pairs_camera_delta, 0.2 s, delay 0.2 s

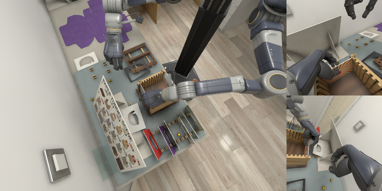R -109 -148 628, -1 47 88, -7 88 -47, 22, tips 15 28 124, 23 65 126, 6 65 125, -10 40 66, -21 39 60. L 17 -1 711, -23 0 97, 93 -29 22, 12, tips 15 -34 125, 23 -60 125, 6 -61 126, -10 -41 64, -22 -39 57. Base. Camera 813, -1 -33 -94

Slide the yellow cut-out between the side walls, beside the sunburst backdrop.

R: position x=+0 y=+0 z=+0 grip=-1 thumb thumb_x=+0 thumb_y=+0 thumb_z=+0 middle middle_x=+0 middle_y=+0 middle_z=+0 ring ring_x=+0 ring_y=+0 ring_z=+0 little little_x=+1 little_y=+0 little_z=+0 | L: position x=+1 y=-2 z=-13 grip=-6 thumb thumb_x=+0 thumb_y=-6 thumb_z=-2 index index_x=+0 index_y=+2 index_z=-1 middle middle_x=+0 middle_y=+2 middle_z=-2 ring ring_x=+0 ring_y=+0 ring_z=+2 little little_x=+0 little_y=+0 little_z=+2 | base forward=+0 left=+0 turn_left=+0.0
